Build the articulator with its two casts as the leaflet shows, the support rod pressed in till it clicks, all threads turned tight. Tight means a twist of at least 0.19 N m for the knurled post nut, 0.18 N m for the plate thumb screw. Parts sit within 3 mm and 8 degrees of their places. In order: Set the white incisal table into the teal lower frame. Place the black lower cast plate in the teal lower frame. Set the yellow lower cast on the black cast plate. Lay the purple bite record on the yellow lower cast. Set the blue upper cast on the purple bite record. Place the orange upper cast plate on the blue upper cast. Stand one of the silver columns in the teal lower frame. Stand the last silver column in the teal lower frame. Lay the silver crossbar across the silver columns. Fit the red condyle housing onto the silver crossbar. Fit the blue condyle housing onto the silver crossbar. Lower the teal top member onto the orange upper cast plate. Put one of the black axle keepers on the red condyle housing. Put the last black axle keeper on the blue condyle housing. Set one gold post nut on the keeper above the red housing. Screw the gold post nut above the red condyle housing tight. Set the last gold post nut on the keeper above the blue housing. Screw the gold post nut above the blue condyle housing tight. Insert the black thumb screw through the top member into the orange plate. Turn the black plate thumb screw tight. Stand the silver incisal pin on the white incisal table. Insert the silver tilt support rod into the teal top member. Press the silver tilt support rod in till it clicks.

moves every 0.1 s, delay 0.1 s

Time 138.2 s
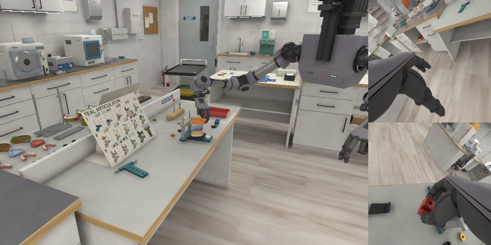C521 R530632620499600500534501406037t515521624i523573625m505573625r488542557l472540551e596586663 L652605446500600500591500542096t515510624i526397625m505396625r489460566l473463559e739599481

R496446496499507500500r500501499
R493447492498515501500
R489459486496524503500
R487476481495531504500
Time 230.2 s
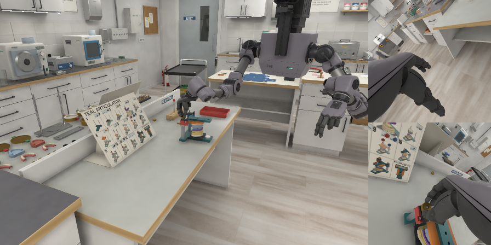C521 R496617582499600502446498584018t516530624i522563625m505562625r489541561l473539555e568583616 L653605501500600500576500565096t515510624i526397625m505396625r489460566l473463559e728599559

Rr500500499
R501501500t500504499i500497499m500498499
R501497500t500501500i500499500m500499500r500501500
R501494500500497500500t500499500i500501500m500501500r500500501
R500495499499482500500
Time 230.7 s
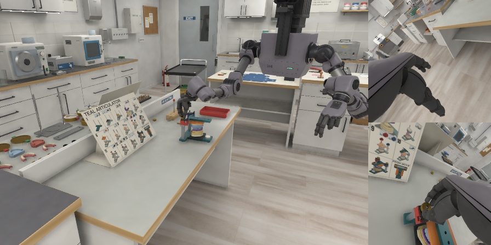C521 R496616582499600502444498583016t516531624i522563625m505562625r488541561l473539555e568584616 L653605501500600500576500565096t515510624i526397625m505396625r489460566l473463559e728599559

R500498499499466500500t500497500i500503500m500503500
R501500501500454500500i500503500m500503500r500499503l500499502
R501500500500449500500i500502500m500503500r500499504l500499504
R500499501500446501500
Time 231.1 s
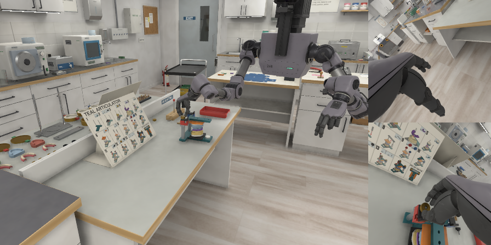C521 R496615582499600500411499545022t516528624i522566625m505565625r489540563l473538556e575597625 L653605501500600500576500565096t515510624i526397625m505396625r489460566l473463559e728599559

R500499501500445501500t499500500r500500502
R501500501500446500500r500500501l500500501
R501500500500446500500r500500501l500500501
R500500500500445500500
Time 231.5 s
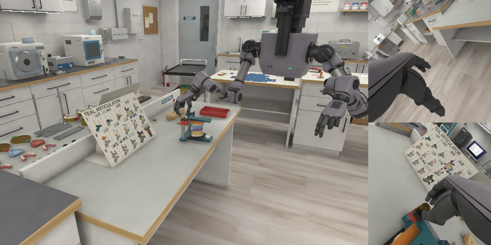C521 R497615582499600500409499460023t515528624i522566625m505566625r489540566l473538559e574605639 L653605501500600500576500565096t515510624i526397625m505396625r489460566l473463559e728599559

R500500501500445500500
R500499501499445499500
R500500501500444499500
R499500501500444499500
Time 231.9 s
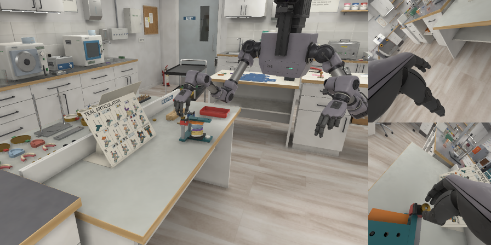C521 R497615582499600499456499410023t515528624i522566625m505566625r489540566l473538559e560603653 L653605501500600500576500565096t515510624i526397625m505396625r489460566l473463559e728599559

R499500501500445498500
R499499501500445498500
R499499501500445498500
R499501500499450499500
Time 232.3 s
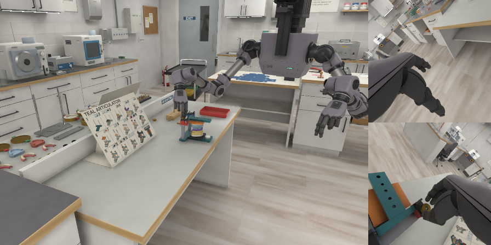C521 R497615583500600499532499405023t515528624i522566625m505566625r489540566l473538559e547589648 L653605501500600500576500565096t515510624i526397625m505396625r489460566l473463559e728599559

R499502500499455499500
R500502500500472499500
hold
hold
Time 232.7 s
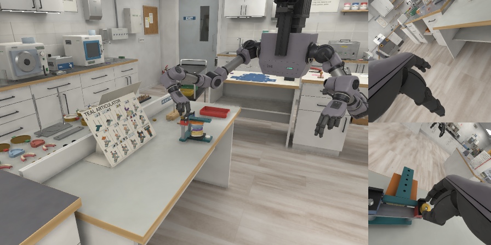C521 R497616583502600499575498434023t515528624i522566625m505566625r489540566l473538559e542577638 L653605501500600500576501565096t515510624i526397625m505396625r489460566l473463559e728599559

hold
R500502500t500501500i500498500m500498500
R500504500500504501500t500504500i500495500m500495500
R500504500500518501500
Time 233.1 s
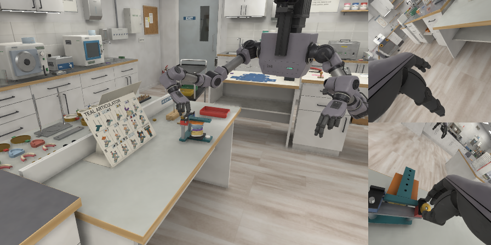C521 R497617583501600499574498433021t515529624i522564625m505564625r489540566l473538559e543578639 L653605501500600500576500565096t515510624i526397625m505396625r489460566l473463559e728599559

R500502500500535500500t500501500i500499500m500500499
R502502501500546499500t501505499i500499499m500499499r500500499l500500499
R502502500500552500500r500500497l500500498
R501502499499556500500t502507498i500497499m500496499l500500497
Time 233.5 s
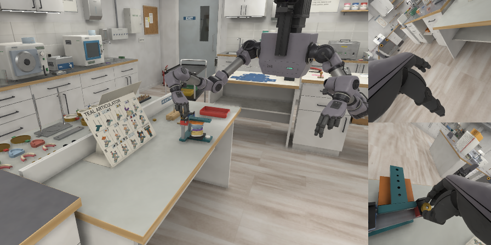C521 R497617583500600500523500403018t514530624i522563625m505564625r489540565l473538559e549594651 L653605501500600500576500565096t515510624i526397625m505396625r489460566l473463559e728599559

R501501499499556500500r500500497
R501501499499556500500r500501498l500500498
R501501499499556500500r500501498l500501498
R501502500500555500500t501505499
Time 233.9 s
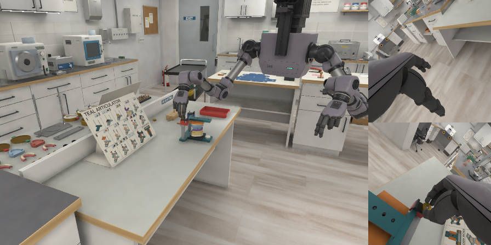C521 R497617582500600499455499411017t515531624i522562625m505563625r489541562l473538556e563605651 L653605501500600500576500565096t515510624i526397625m505396625r489460566l473463559e728599559

R500502500500555500500
R500502500501556500500
R500502500501555501500
R500502500501555501500
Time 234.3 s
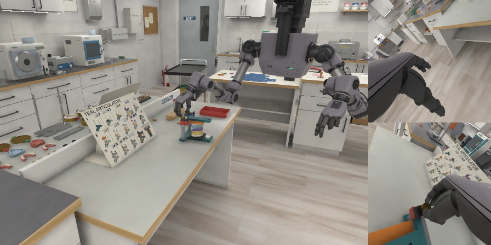C521 R496617582499600499405499469015t515532623i522562625m505563625r489541561l473539555e576605636 L653605501500600500576500565096t515510624i526397625m505396625r489460566l473463559e728599559

R501502500501556500500
R500502500501555500500
R500502500501555500500t501506499i500497500r500500499
R500502500501551500500r500501498l500500499
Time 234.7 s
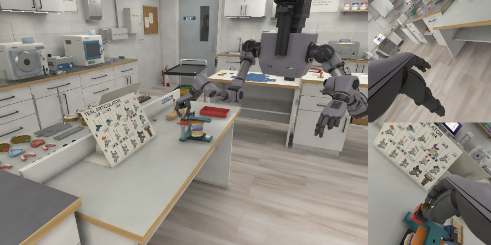C521 R496617582499600500411499546015t515532623i522562625m505563625r489541561l473539555e574594623 L653605501500600500576500565096t515510624i526397625m505396625r489460566l473463559e728599559

R501502501501544500500i500497499
R501502501501528500500t501506499m500496499
Rt501507498i500496498m500495498r500500499l500501499
Rt501507498i500497499r500500499l500501498
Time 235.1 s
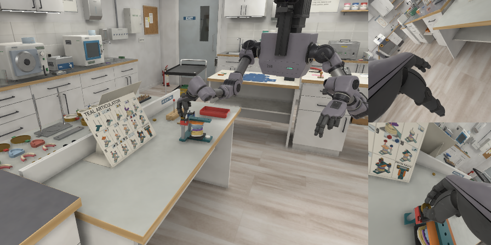C521 R496617582498600501445498584010t515536623i522559624m505563625r488542559l473539554e568583616 L653605501500600500576500565096t515510624i526397625m505396625r489460566l473463559e728599559

R501503501t501506498m500495498r500500498
R501502501t501507498
R501499501t500503499i500499500m500497499r500500501l500499501
R501495501500497499500t500496501i500503501m500501500r500499505l500499504
R500495500500483499500t499492501i501506501m500504500l501498506
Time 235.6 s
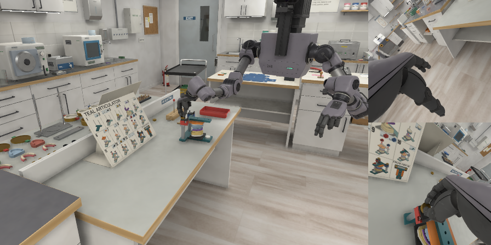C521 R496616582499600501445498583009t516537623i522560624m505562625r488542558l473539553e568584617 L653605501500600500576500565096t515510624i526397625m505396625r489460566l473463559e728599559

R500498499500466500500t499491502r500499506l500498506
R501501500500454500500r500499505l500499504
R501500501500448500500i500502500
R500499501500446501500
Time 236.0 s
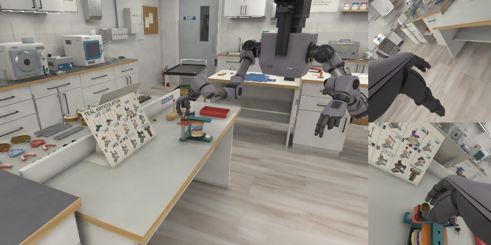C521 R496615582499600500407499536023t515528625i522566625m505566625r489540566l473537559e575597625 L653605501500600500576500565096t515510624i526397625m505396625r489460566l473463559e728599559

R501500501500445501500
R501500500500446500500
R500500500500446500500
R500500500500445500500
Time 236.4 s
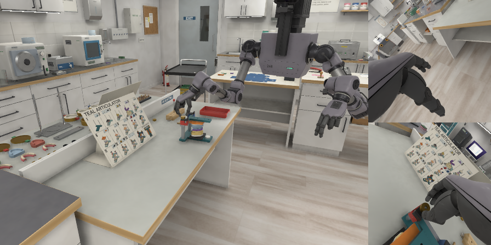C521 R497615582499600500405499469023t514528625i522566625m505566625r489540566l473537560e574605639 L653605501500600500576500565096t515510624i526397625m505396625r489460566l473463559e728599559

R501500501500445499500
R500499501499445499500
R500500501499445499500
R500500501500445499500
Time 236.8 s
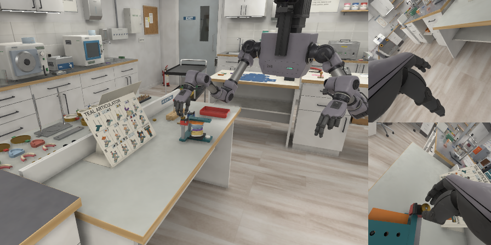C521 R497615582498600499465499406023t515528625i522566625m505566625r489540566l473537560e559603653 L653605501500600500576500565096t515510624i526397625m505396625r489460566l473463559e728599559

R499500501500445498500
R498499501500444498500
R498499501500445499500
R499501501500449499500
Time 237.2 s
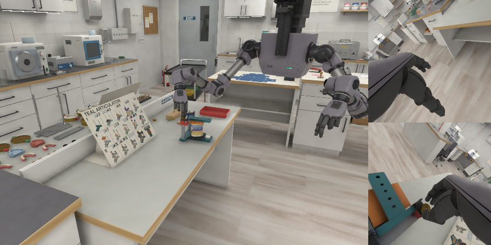C521 R497615583500600499542499409023t515528625i522566625m505566625r489540566l473537560e546589648 L653605501500600500576500565096t515510624i526397625m505396625r489460566l473463559e728599559

R500503500500456499500
R501502500500473499500
R500500500500489500500
R500501501500498500500
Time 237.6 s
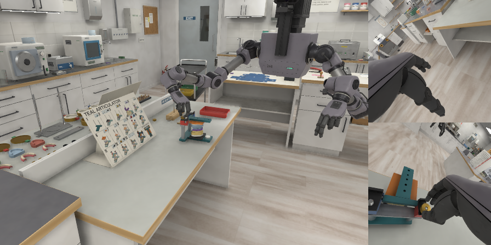C521 R497616583501600499575498434023t515528625i522566625m505566625r489540566l473537560e543577638 L653605501500600500576501565096t515510624i526397625m505396625r489460566l473463559e728599559

hold
Rt500504499i500499500m500499500
R500502500t500506499i500496500m500496500
R500504500500504500500
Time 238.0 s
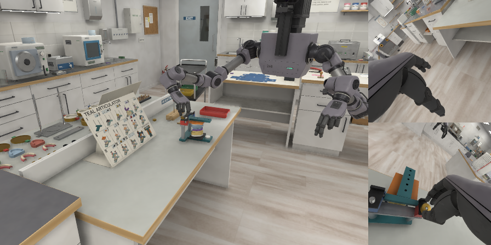C521 R497617583501600499575498434018t514531624i522564625m505564625r489540566l473537560e543577638 L653605501500600500576500565096t515510624i526397625m505396625r489460566l473463559e728599559

R500504500500518500500i500496500m500496500
R501503500500535500500t501502500i500499500m500499500
R502503500500547500500t501506498i500498499m500498499r500500498l500500498
R502503500500553500500m500499499r500500497
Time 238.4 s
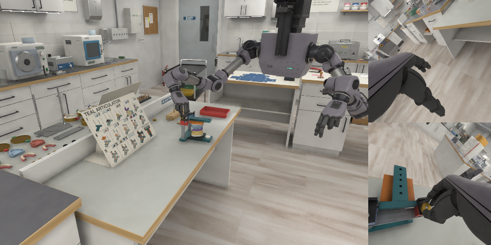C521 R496617583500600499541499409015t514532624i522562625m505562625r489540566l473537559e547589648 L653605501500600500576500565096t515510624i526397625m505396625r489460566l473463559e728599559

R502503500499555499500t501507498i500498499m500498499l500500497
R502502499499555500500i500497500m500497499r500500497
R502502499499555500500t502506499r500500497l500500498
R502503499499555500500t502507499m500497499l500501498
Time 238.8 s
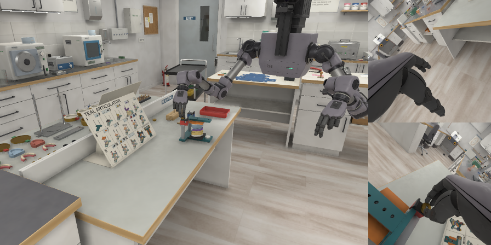C521 R496617582499600499464499407010t514536623i522561625m505562625r489540562l473537556e559603653 L653605501500600500576500565096t515510624i526397625m505396625r489460566l473463559e728599559

R501503499500555500500t502506499i500498499m500497499r500501498
R501503499500556500500t502507498i500497499m500496499r500501498l500501498
R501503499500555500500t502508498r500501498l500501498
R501503499500556500500t503510497i500497499m500495498r500501497l500501498
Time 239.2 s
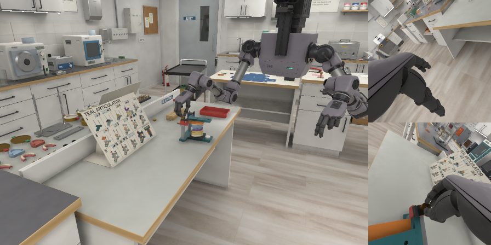C521 R496617582499600499409499459009t514536623i522559624m505561625r488541559l473539554e574606640 L653605501500600500576500565096t515510624i526397625m505396625r489460566l473463559e728599559

R501503499501556500500l500501498
R501504499501555500500r500501498l500501498
R501504499501555500500r500501498
R500504499500555500500
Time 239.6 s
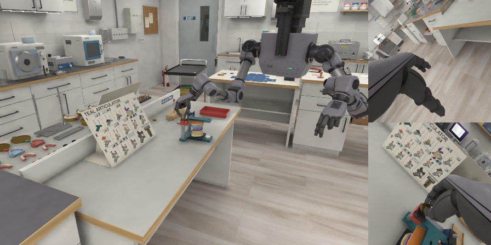C521 R496617582499600500407499537009t514537623i522559624m505562625r488542557l472540551e576597626 L653605501500600500576500565096t515510624i526397625m505396625r489460566l473463559e728599559

R500503500500551500500
R500503500501544500500
R501503500501527500500
hold
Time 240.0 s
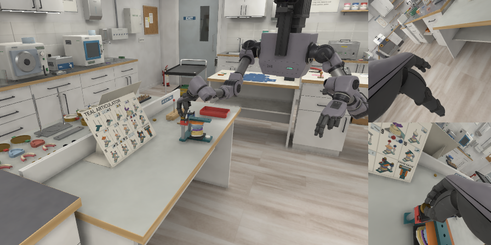C521 R496617582499600502444498583009t514537623i522560624m505562625r488543556l472540551e568584616 L653605501500600500576501565096t515510624i526397625m505396625r489460566l473463559e728599559

R501503501500502500500
hold
R500502500
R500499500t502505498i500499499m500497498r500499502l500499501
R500495500500497500500t501497500i500503500m500501499r500499505l500498505
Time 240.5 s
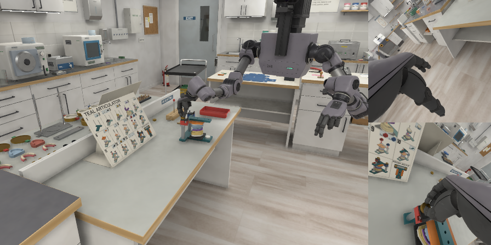C521 R496617582499600502445498584009t514537623i522560624m505562625r488543556l472540551e568583616 L653605501500600500576500565096t515510624i526397625m505396625r489460566l473463559e728599559

R500495500500482500500t500491501i501506501m500504500r500498509l501498506
R500497500499466500500t500490501m500505501r500498508
R502501501500453500500t500493501r500499505l500500504
R501500500500449500500r500500502l500500503
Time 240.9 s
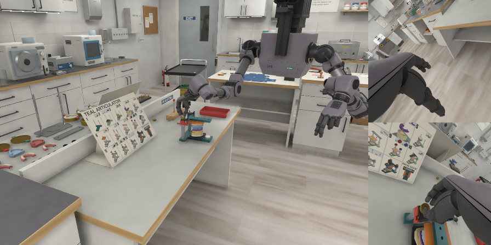C521 R496615582499600500416499553022t515528624i522566625m505566625r489540565l473538558e574593622 L653605501500600500576500565096t515510624i526397625m505396625r489460566l473463559e728599559

R500500500500446500500r500500501
R500500501500445500500
R501500501500446501500
R501500501500445501500
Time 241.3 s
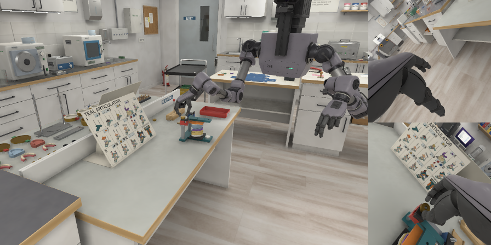C521 R497615582499600500402499478023t515528624i522566625m505566625r489540566l473538560e576604635 L653605501500600500576500565096t515510624i526397625m505396625r489460566l473463559e728599559

R500500501500445500500
R500500500500445499500
R500499500499444499500
R500500501499445499500
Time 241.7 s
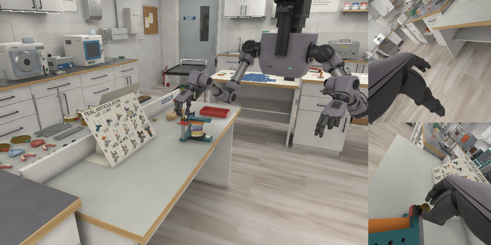C521 R497615582498600500439499420023t515528624i522566625m505566625r489540566l473538560e563604650 L653605501500600500576500565096t515510624i526397625m505396625r489460566l473463559e728599559

R500500502500445499500
R499500501500444499500
R499500501500445498500
R499500501500446498500
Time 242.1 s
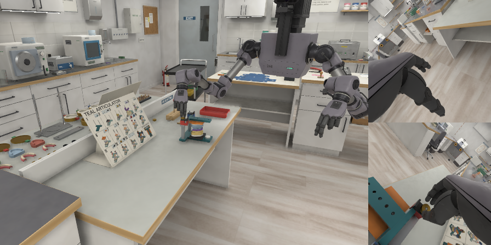C521 R497616582499600499515499401023t515528624i522566625m505566625r489540566l473538560e549593652 L653605501500600500576500565096t515510624i526397625m505396625r489460566l473463559e728599559

R499501501500451499500
R499502500500456499500
R500502500500473499500
hold
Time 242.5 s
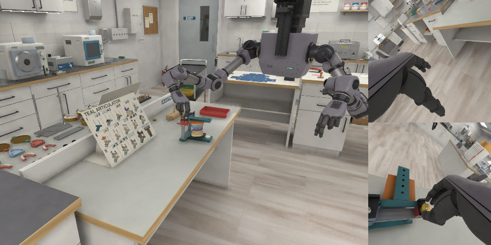C521 R497616582502600499572498431023t515528624i522566625m505566625r489540566l473538560e543578639 L653605501500600500576500565096t515510624i526397625m505396625r489460566l473463559e728599559

hold
hold
R500502500t500501500i500499500m500499500
R500504500500503500500t500504500i500496500m500495500
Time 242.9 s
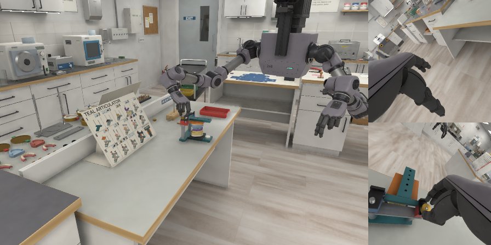C521 R497616583502600499575498434023t515528624i522566625m505566625r489540566l473538560e543578638 L653605501500600500576500565096t515510624i526397625m505396625r489460566l473463559e728599559

R500504500500518500500
R500502500500535500500t500499500i500496500m500495500
R502502501500547500500t500503499i500500499m500500499l500500499
R502502500500553500500t501506498i500499499m500500499r500500498l500500498
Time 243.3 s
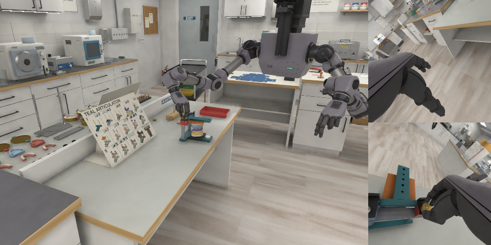C521 R496617583501600499550499413018t514529624i522562625m505562625r489540566l473538560e547589648 L653605501500600500576500565096t515510624i526397625m505396625r489460566l473463559e728599559

R501502500500555500500r500500497l500500497
R501501499499556500500t501506499i500498500m500497499
R501501499499556500500m500496499r500500497l500500498
R501501499500555500500r500501498l500501498
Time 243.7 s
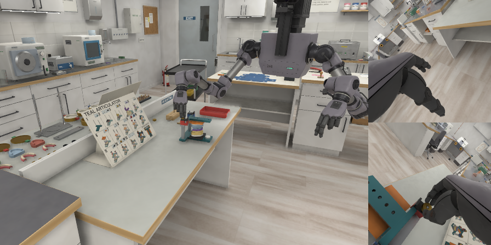C521 R497617582500600499465499406016t515531623i522562625m505563625r489540563l473538557e559603653 L653605501500600500576500565096t515510624i526397625m505396625r489460566l473463559e728599559

R500501499500556501500m500496499r500501498
R500501500500556501500t502504499i500498499
R500502500501556500500
R500502500501555500500m500496499
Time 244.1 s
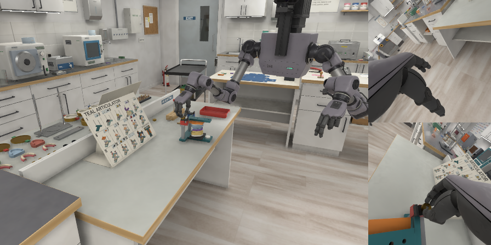C521 R496617582499600498413498451014t515532623i522561624m505563625r489541561l473539555e574606640 L653605501500600500576500565096t515510624i526397625m505396625r489460566l473463559e728599559

R501502500501556500500t500504499i500499500m500497499
R501502500501556500500
R501503500501555500500
R501503500501555500500t500504499r500500499
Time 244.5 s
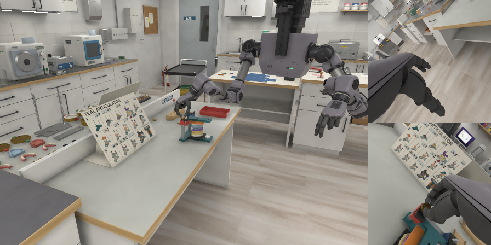C521 R496617582499600499404499528011t515534623i522560624m505562625r489541561l473539555e576597626 L653605501500600500576500565096t515510624i526397625m505396625r489460566l473463559e728599559

R501503500501550500500t501504499i500499500m500496499l500500499
R501502501501544500500t501505499i500498500r500501498l500500498
R501502501501527500500t501506499m500495499r500501498l500501498
Rt501507498i500497499m500494498r500501498l500501498
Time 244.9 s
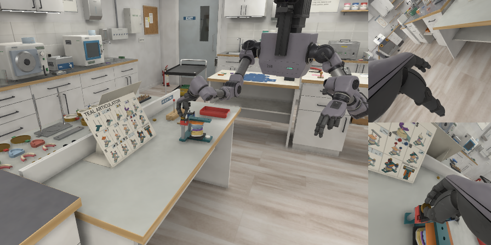C521 R496617582498600501444498583010t515536623i522559625m505563625r488542559l473539553e569584617 L653605501500600500576501565096t515510624i526397625m505396625r489460566l473463559e728599559

Rt501508498i500497499r500501498
R502503501500501499500r500501498l500501498
hold
Rr500500499
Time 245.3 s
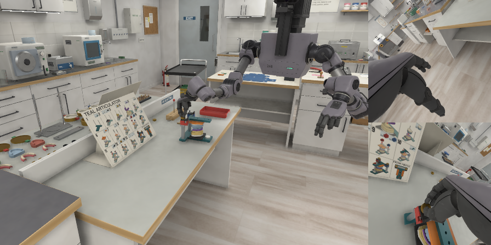C521 R496617582499600501446499584010t515536623i522560625m505563625r488543557l472540551e568583616 L653605501500600500576500565096t515510624i526397625m505396625r489460566l473463559e728599559

R502502501
R501498501t501504498i500499499m500496498r500499502l500499502
R501495501501496500500t500497500i500503500m500500499r500498506l500499504
R501495500500482500500t499492501i501506501m500503500l501498507
R501498499500466500500t499490502m500505501r500499506l501498506
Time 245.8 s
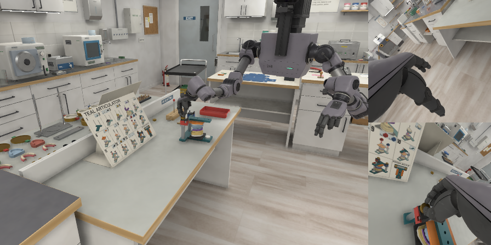C521 R496615582499600501442498581009t516537622i522561624m505561624r488541560l472539554e570586618 L653605501500600500576500565096t515510624i526397625m505396625r489460566l473463559e728599559

R501500501500454500500r500499505l500499504
R501500500500448500500l500500502
R501500501500446500500l500500501
R501500501500445500500
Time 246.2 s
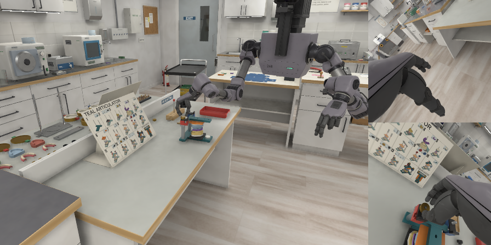C521 R497615582499600500401499517023t515528624i522566625m505566625r489540566l473538559e577600628 L653605501500600500576500565096t515510624i526397625m505396625r489460566l473463559e728599559

R500499501500446501500
R500499500500446501500
R500500500500445500500
R500500501500445499500
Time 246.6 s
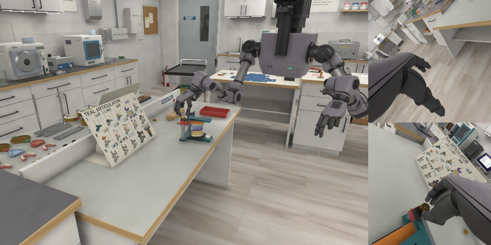C521 R497615582498600500413498451023t515528624i522566625m505566625r489540566l473538559e571606643 L653605501500600500576500565096t515510624i526397625m505396625r489460566l473463559e728599559

R500500501499445499500
R500500501499444499500
R500500501500445499500
R499499501500446499500
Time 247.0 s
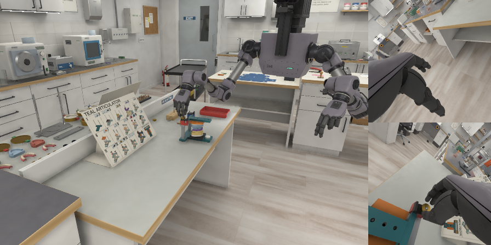C521 R497615582498600499475499403023t515528624i522566625m505566625r489540566l473538559e556600654 L653605501500600500576500565096t515510624i526397625m505396625r489460566l473463559e728599559

R499500501500446498500
R498500501500446498500
R499501501500449499500
R500502500500457499500
